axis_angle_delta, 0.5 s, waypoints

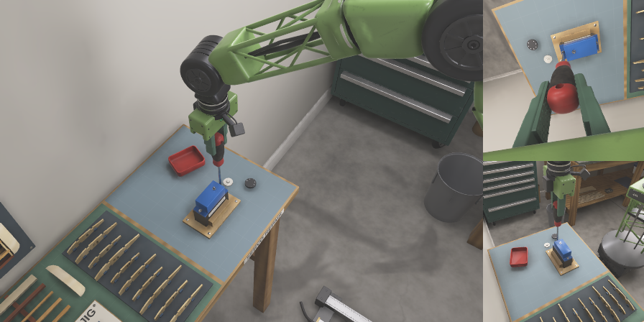R 907 -53 1086, -1 0 -100, 24 97 0, 31. Base. Camera 599 541 1886, 24 -57 -79, -93 -37 -1

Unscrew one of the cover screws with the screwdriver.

position: 0.0 0.0 0.2; rotation: 0.00 0.00 -1.00 17.0; gripper: 0.0
base: 0.0 0.0 0.0
